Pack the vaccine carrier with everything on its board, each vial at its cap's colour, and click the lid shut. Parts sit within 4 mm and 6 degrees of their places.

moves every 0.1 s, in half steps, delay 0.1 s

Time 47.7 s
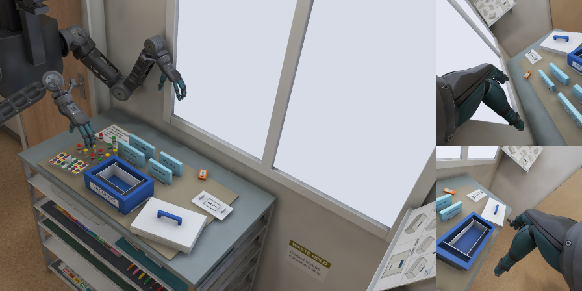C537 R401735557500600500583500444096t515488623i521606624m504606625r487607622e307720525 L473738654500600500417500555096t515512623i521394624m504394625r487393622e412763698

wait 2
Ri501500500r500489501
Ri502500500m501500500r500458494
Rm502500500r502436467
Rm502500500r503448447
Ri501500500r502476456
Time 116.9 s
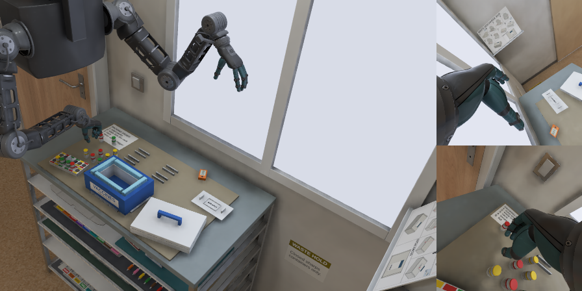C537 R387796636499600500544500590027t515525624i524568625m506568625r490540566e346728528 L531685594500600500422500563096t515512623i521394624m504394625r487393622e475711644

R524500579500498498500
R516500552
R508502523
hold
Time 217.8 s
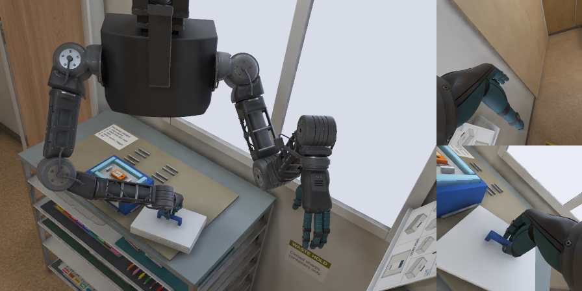C537 R487795523500600500534500594014t515532625i524561626m506561625r490540566e406708475 L570675412500600500490500599096t515512623i521394624m504394625r487393622e566701487

Rt501514496i499495498
R500496500i499494498m500493497r500500497
R500490500r500500497
R500484500
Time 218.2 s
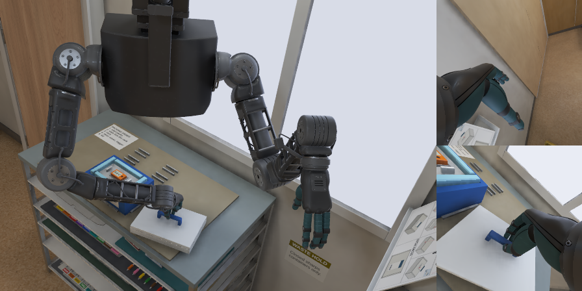C537 R487795523500600500534500594011t515534624i524560625m507560625r490540563e405708475 L570675412500600500490500599096t515512623i521394624m504394625r487393622e566701487

R500470500r500500497
R500452500
R500424500
R500404500r500501497
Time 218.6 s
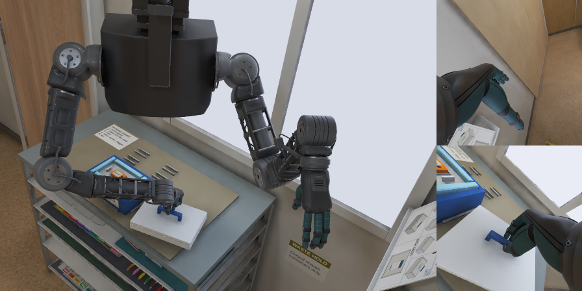C537 R487787523500600500534500594011t515534624i524560625m507560625r490540559e404706473 L570675412500600500490500599096t515512623i521394624m504394625r487393622e566701487

R497402505e485468470
R488416512500502500500e482472476
R466444527500504500500r500501499
R442472545500508500500
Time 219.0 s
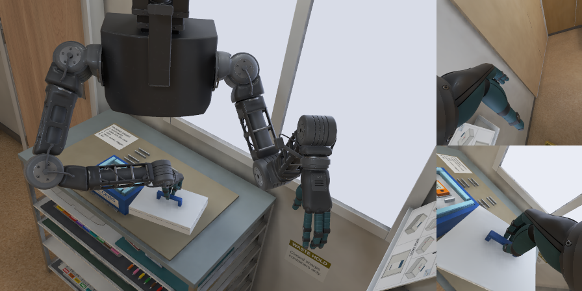C537 R485768525501600500535500594011t515534624i524560625m507560625r490541557e400700468 L570675412500600500490500599096t515512623i521394624m504394625r487393622e566700487

R423492562500510500500
R414498570500512500500
R410498572502514502500
R410498572502514502500
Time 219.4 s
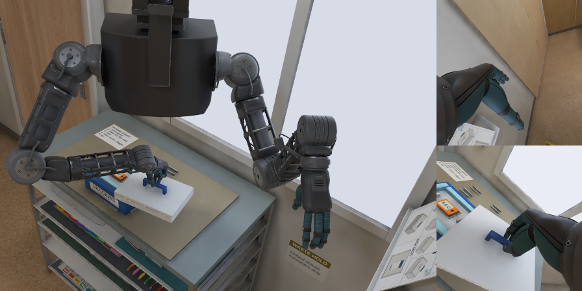C537 R469767538500600499542501591011t515534624i524560625m507560625r490542556e386700473 L570675412500600500490500599096t515512623i521394624m504394625r487393622e566701487

R410498572500512500500
R408498573500512500500
R410498572500512500500
R412498572500512500500e401464594
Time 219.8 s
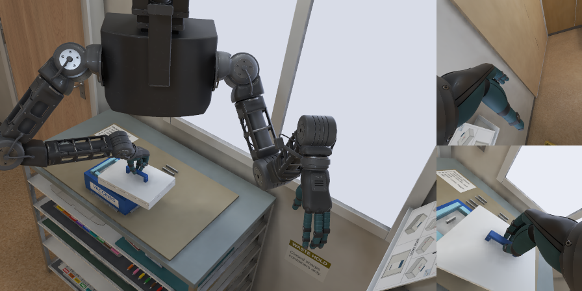C537 R449767553500600500551500586011t515534624i524560625m507560625r490542556e366698485 L570675412500600500490500599096t515512623i521394624m504394625r487393622e566700487

R417498567500512500500e405454604
R424502558500510500500e422448589
R449508538500506500500
R471512523500504500500
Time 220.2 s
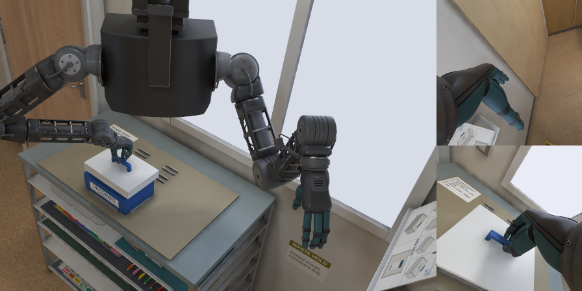C537 R432767567500600500558500582011t515534624i524560625m507560625r490542556e347689505 L570675412500600500490500599096t515512623i521394624m504394625r487393622e566701487

R489508510
hold
hold
hold
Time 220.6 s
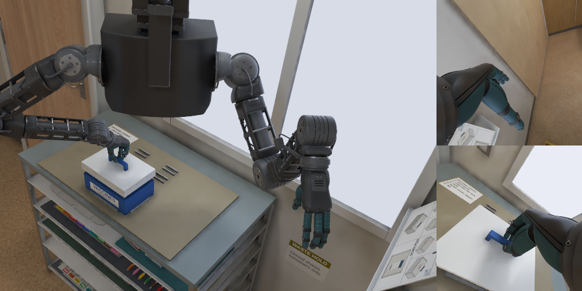C537 R430769569500600500559500581011t515534624i524560625m507560625r490542556e345687508 L570675412500600500490500599096t515512623i521394624m504394625r487393622e566701487

hold
hold
hold
R500512500
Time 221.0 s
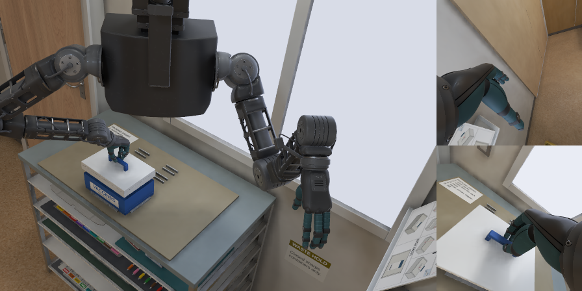C537 R430769569500600500559500581011t515534624i524560625m507560625r490542556e345687508 L570675412500600500490500599096t515512623i521394624m504394625r487393622e566701487

R498524502
R498526502498500502500
R500518502
R500514500500500500500
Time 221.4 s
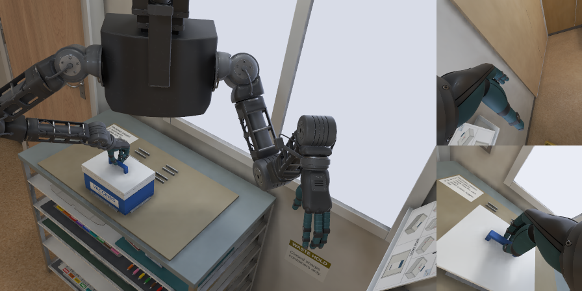C537 R430773569499600499559501581011t515534624i524560625m507560625r490542556e346689508 L570675412500600500490500599096t515512623i521394624m504394625r487393622e566701487

R500512498
R500512498
R500508500
R500504500
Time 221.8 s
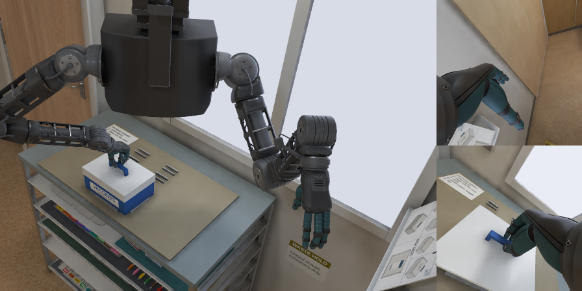C537 R430776569500600499559501581011t515534624i524560625m507560625r490542556e347690507 L570675412500600500490500599096t515512623i521394624m504394625r487393622e566701487

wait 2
R500502500t503522492i499491497m499489495r500501500
R500504500t505532485i498485494m498483492
R500508500t505534484i497484494m498483491
R498512500m499483491
R500516498t505534484
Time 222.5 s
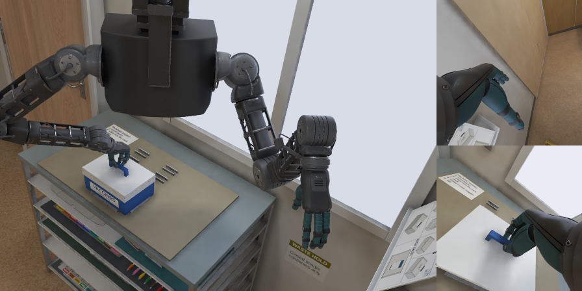C537 R430776569500600500559501581010t515534624i524559625m504559625r490543556e347691507 L570675412500600500490500599096t515512623i521394624m504394625r487393622e566701487

R500520498m502484492
R500524498
R500526498
R500528498
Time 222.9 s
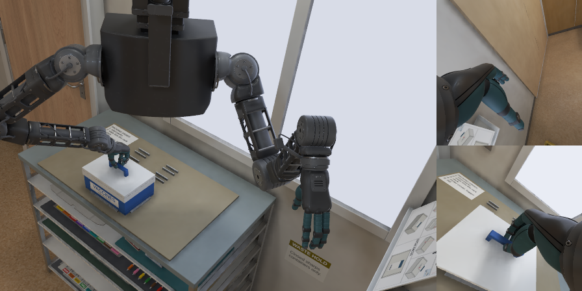C537 R430777569500600500559500581009t514534624i522559625m505559624r490543556e348691507 L570675412500600500490500599096t515512623i521394624m504394625r487393622e566701487

R500528498
hold
hold
hold
R497516496t504532486i499488495m500488496
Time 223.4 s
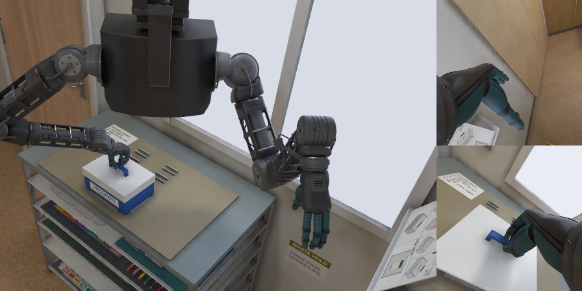C537 R430778569500600500559500581009t515533625i522557624m506557623r490543556e348691507 L570676412500600500490500599096t515512623i521394624m504394625r487393622e566701487

R499508496t504529488i499490496m500489497
R499502496t503527489m500490496
R498498498t502525490i499491497m499490496
R498496498t502524491m499490496
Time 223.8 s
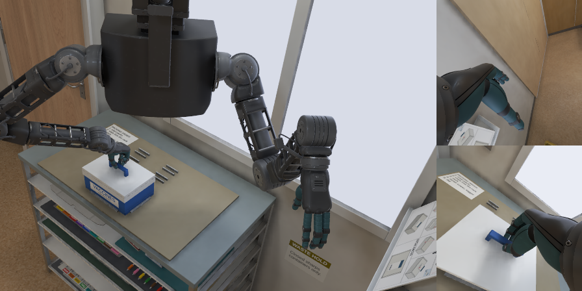C537 R430777569500600500559500581010t515533625i523558625m507558624r490543556e348691507 L570675412500600500490500599096t515512623i521394624m504394625r487393622e566701487

Rt502523491
R498496498t502522492
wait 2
R500500500t501516495i498493498m500492497
R500502500t500506498i499498499m500497499
R500500498t500499500i500501500m500501500
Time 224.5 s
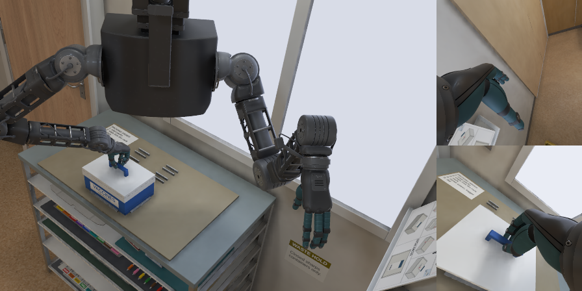C537 R430777569500600499559500581011t515533625i524559625m506559624r490543556e348691507 L570675412500600500490500599096t515512623i521394624m504394625r487393622e566701487

R500496498t500497500i501504500m500504500
R500474498t500496500i501505500m500505500
R502452498t500498500i500502500m500502500r500499502
R511450492t500493499i500508500m500508500r500498504
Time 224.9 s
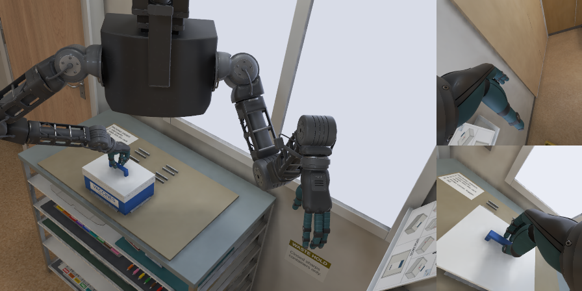C537 R430775569500600499559501581017t515530625i524562625m506562625r490543556e347690507 L570675412500600500490500599096t515512623i521394624m504394625r487393622e566701487

R524456484t500482499i500519500m500519500r500499505
R537452476t500476500i500524500m500522501r500499506
R544444473i500519500m500519500r500499505
R537454476m500510500r500499504
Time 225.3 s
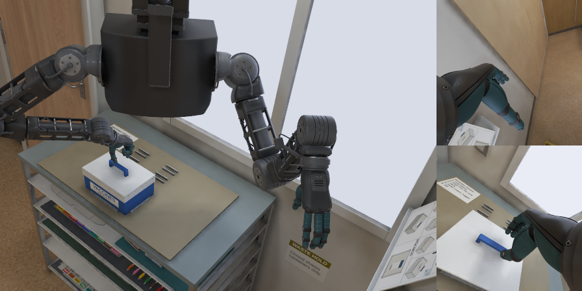C537 R434764566500600499559501581050t515515624i524580625m506579625r490541561e346689507 L570675412500600500490500599096t515512623i521394624m504394625r487393622e566701487

R526470484
R511486492
Rr500500501
hold
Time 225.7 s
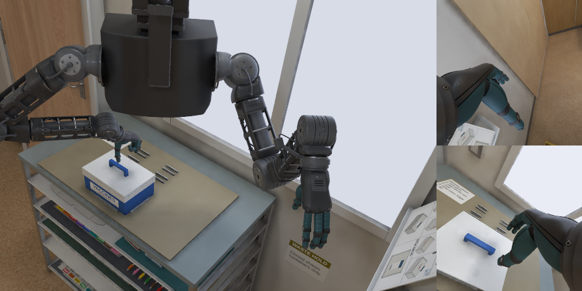C537 R440757562500600499559501581070t515504625i524589625m507589625r490540565e349691504 L570675412500600500490500599096t515512623i521394624m504394625r487393622e566701487

hold
R500500500
hold
hold
